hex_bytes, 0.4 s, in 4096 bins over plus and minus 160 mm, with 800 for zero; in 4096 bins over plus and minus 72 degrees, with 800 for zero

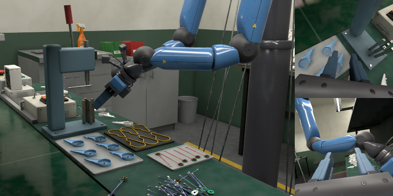R -2 164 1236, 49 -34 -80, -85 0 -52, 52. L -164 292 1117, -70 70 9, 13 0 99, 30. Base. Camera 426, 0 24 97, 100 -1 0

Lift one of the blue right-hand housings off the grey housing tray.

6638047638008008007146C6802939800800800ADE800800800
